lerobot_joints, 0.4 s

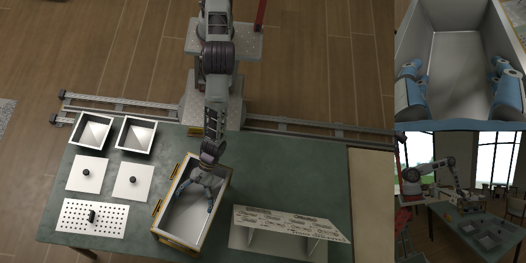R joints -6 65 97 34 -35 76, 850 1 159, 73 -24 -64, -29 -96 2, 126, tips 19 -78 143, 18 67 148, -18 66 149, -18 -76 145. Torso joints 621. Base. Camera 1267 83 1607, -45 -7 -89, -14 99 0
{"j1.pos": -6.3, "j2.pos": 64.8, "j3.pos": 97.5, "j4.pos": 33.6, "j5.pos": -34.9, "j6.pos": 76.0, "grip.pos": 100, "thumb_x.pos": 18.6, "thumb_y.pos": -78.3, "thumb_z.pos": 142.8, "index_x.pos": 18.4, "index_y.pos": 67.4, "index_z.pos": 147.9, "middle_x.pos": -18.4, "middle_y.pos": 65.5, "middle_z.pos": 148.7, "ring_x.pos": -18.4, "ring_y.pos": -76.2, "ring_z.pos": 145.3, "t1.pos": 620.8, "forward.pos": 0.0, "left.pos": 0.0, "turn_left.pos": 0.0}

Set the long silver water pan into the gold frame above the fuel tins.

{"j1.pos": -6.5, "j2.pos": 64.9, "j3.pos": 97.5, "j4.pos": 33.8, "j5.pos": -35.1, "j6.pos": 76.0, "grip.pos": 91, "thumb_x.pos": 18.5, "thumb_y.pos": -68.2, "thumb_z.pos": 146.4, "index_x.pos": 18.4, "index_y.pos": 59.7, "index_z.pos": 146.5, "middle_x.pos": -18.4, "middle_y.pos": 60.5, "middle_z.pos": 146.9, "ring_x.pos": -18.4, "ring_y.pos": -61.6, "ring_z.pos": 146.9, "t1.pos": 620.8, "forward.pos": 0.0, "left.pos": 0.1, "turn_left.pos": 0.0}
